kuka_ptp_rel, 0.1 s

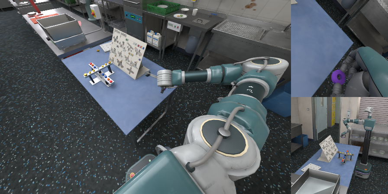R joints 75 86 -97 128 -140 88 -65, 392 -399 132, 0 0 -100, 42 -91 0, 14, tips 17 26 106, 17 65 108, 6 45 64, -10 42 57, -21 41 52. Torso joints 796. Base. Head -35 54. Camera 111 -48 647, 48 -33 -81, -57 -82 0

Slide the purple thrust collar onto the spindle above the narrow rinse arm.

PTP_REL {A1 0.00, A2 -0.05, A3 0.00, A4 -0.03, A5 0.01, A6 0.02, A7 0.00}
GRIP(0.0)
SET_base({forward 8.3, left 11.9, turn_left -0.89})
